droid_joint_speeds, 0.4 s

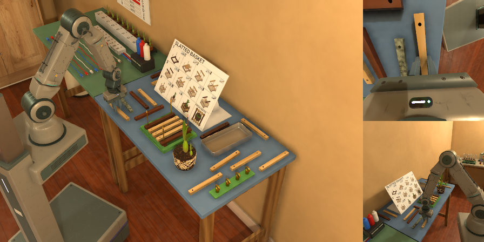R joints 21 33 9 129 -16 18 110, 430 -88 15, 0 0 -100, -95 32 0, 17. Torso joints 511. Base. Camera -698 -1194 1298, 63 40 -66, 53 -85 -2

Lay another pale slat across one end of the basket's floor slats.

[0.15, -0.23, 0.12, -0.02, 0.10, 0.26, -0.14, 1.00, 0.000, 0.000, 0.000, 0.000]
